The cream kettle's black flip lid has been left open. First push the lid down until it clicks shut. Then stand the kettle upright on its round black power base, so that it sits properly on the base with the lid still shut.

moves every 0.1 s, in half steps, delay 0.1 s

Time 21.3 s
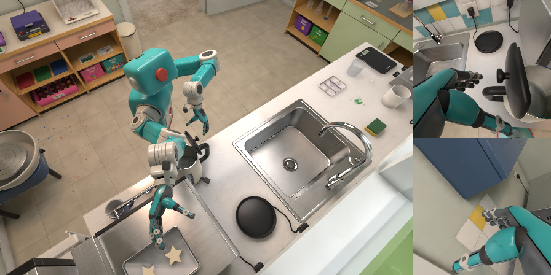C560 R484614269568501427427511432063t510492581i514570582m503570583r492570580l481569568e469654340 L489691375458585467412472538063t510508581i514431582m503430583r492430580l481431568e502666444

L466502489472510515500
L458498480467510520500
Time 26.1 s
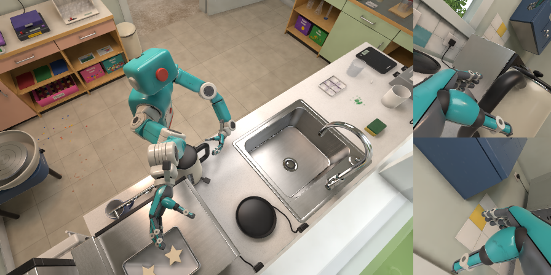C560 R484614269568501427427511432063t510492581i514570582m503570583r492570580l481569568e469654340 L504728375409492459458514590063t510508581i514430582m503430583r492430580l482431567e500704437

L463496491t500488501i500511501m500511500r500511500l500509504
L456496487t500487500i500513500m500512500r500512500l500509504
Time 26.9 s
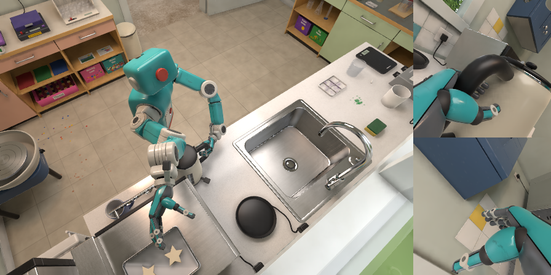C560 R484614269568501427427511432063t510492581i514570582m503570583r492570580l481569568e469654340 L491728369409492458458514590021t510485582i514453583m503453583r492453580l482453572e500703439

Lt508460467i499525487m500515494
Lt506471472i499520489m501513495r500504500l500503499
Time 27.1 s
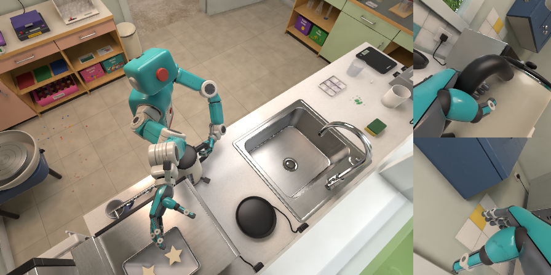C560 R484614269568501427427511432063t510492581i514570582m503570583r492570580l481569568e469654340 L491728369409492459458514590002t511470578i514460581m503456581r492455580l482453572e501703439

Lt504484488i498513495m501503499r500502500l500503500
Lt506491492i499502500m500499501
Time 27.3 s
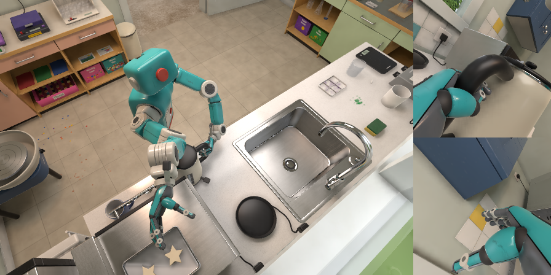C560 R484614269568501427427511432063t510492581i514570582m503570583r492570580l481569568e469654340 L491728369409492459458514590000t510455568i514467578m503466578r492457580l482455572e501703439

Lt511489492i502481505m500491504r499493501l500499500
Lt517486491i504456499m499460505r498479502l498491500
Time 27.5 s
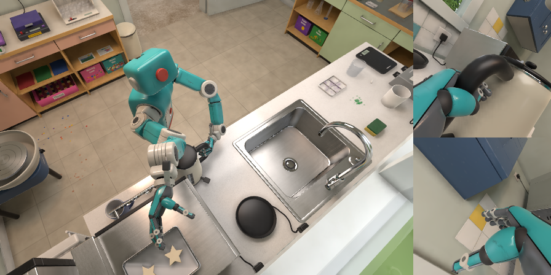C560 R484614269568501427427511432063t510492581i514570582m503570583r492570580l481569568e469654340 L491728369409492459458514590000t510454569i514466579m503465579r492458580l482457572e501703439

Lt521485488i505447487m500442493r497460494l494475495
Lt519483483i502460482m500452487r498457484l492471489
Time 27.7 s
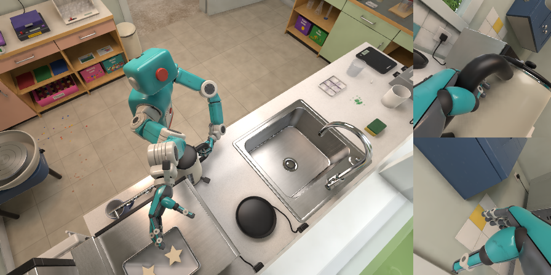C560 R484613270568501427427511432063t510492581i514570582m503570583r492570580l481569568e469654340 L491728370409493459458514590000t516452569i517446583m503451584r491450582l481454572e501703439

Lt511480477i500482487r499470484l495475486
Lt508480476m500492494r500491494l499488492
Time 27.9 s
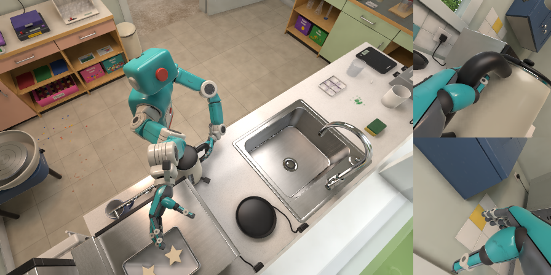C560 R484614269568501427427511432063t510492581i514570582m503570583r492570580l481569568e469654340 L491728369409493459458515590031t530452571i519412571m503410577r489419576l476434568e500703439

Lt502483481i499507506m500498499r500499499l500495495
Lt498489490i497539512m500525512r501513509l500502501
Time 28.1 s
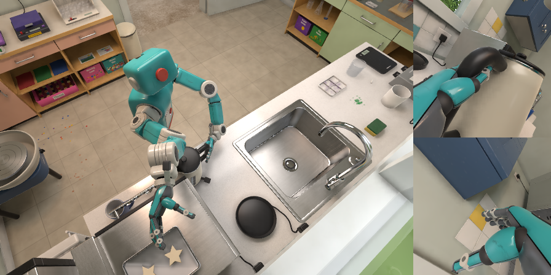C560 R484614269568501427427511432063t510492581i514570582m503570583r492570580l481569568e469654340 L491729369409494459458515590034t541449566i519407566m503403572r489407568l474422560e500703439

Lt492499498i496562495m501560504r503545509l503523510
Lt484505502i497554470m501566473r504564485l509548499
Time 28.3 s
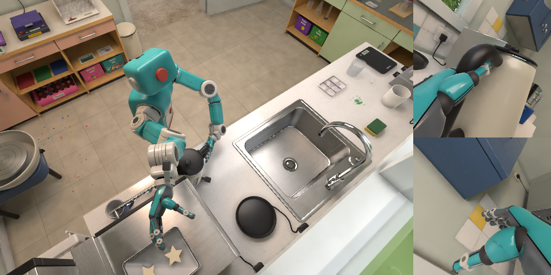C560 R484614269568501427427511432063t510492581i514570582m503570583r492570580l481569568e469654340 L491729369409494459458514590025t543449565i517419575m503408576r489412571l474422560e501703439

Lt483504500i499528466m500542461r503549463l510549477
Lt488500497i500506481m500512472r502520465l503528468
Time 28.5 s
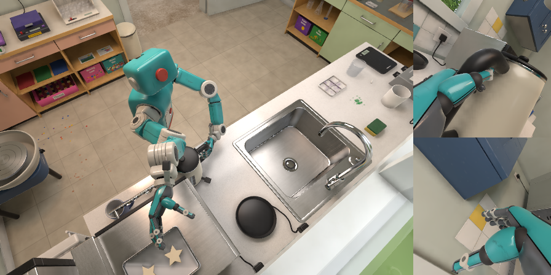C560 R484614269568501427427511432063t510492581i514570582m503570583r492570580l481569568e469654340 L491728369409493459458515590000t535457570i514466563m503462573r492456577l482448569e501703439

Lt493500498i500500489l503506479
Lt496501499i500499489m500499494r500500492l502499488
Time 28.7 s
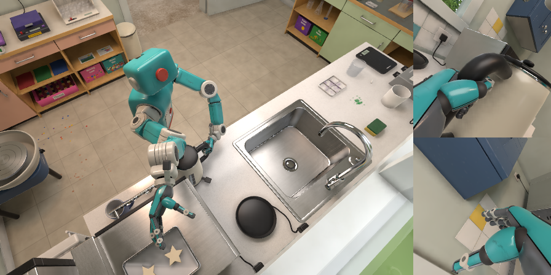C560 R484614269568501427427511432063t510492581i514570582m503570583r492570580l481569568e469654340 L491728369409493459458514590000t525457568i514473551m503475550r493476548l483476547e500703439

Lt499500499i500498489m500499493r500499492l501498488
Lm500499492r500498491l502497488
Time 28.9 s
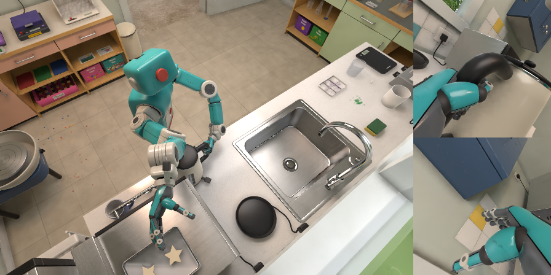C560 R484614269568501427427511432063t510492581i514570582m503570583r492570580l481569568e469654340 L491728369409493458458514590000t522457567i514474550m503475549r494477547l484477546e501703439

L495488504496500502500i500496489r500498491l501496488
L495474504494500505500m501497492r500497491l501495488
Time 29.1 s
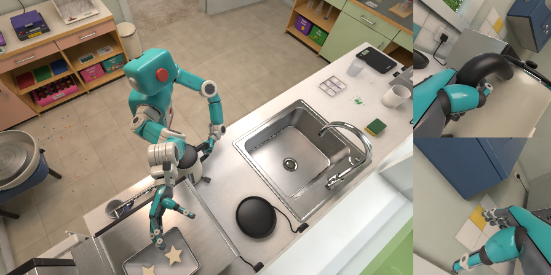C560 R484614269568501427427511432063t510492581i514570582m503570583r492570580l481569568e469654340 L491728369409493458458514589000t523457567i514474549m503476548r494478546l484478545e501703439

L498460505492502506500i500495488m501497492r500496490l501494487
L501454506492502506500i500495489m500496491r500496489l501493487
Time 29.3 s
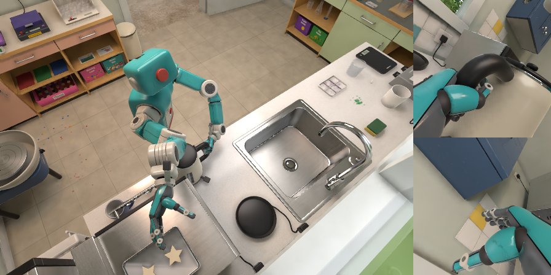C560 R484614269568501427427511432063t510492581i514570582m503570583r492570580l481569568e469654340 L491727369410492458457515589000t523457567i513474549m503476548r494478546l485479544e501703440

L504452509492502506500i500494488r500495489l501493488
L508450512i500495487m500495490r499494489
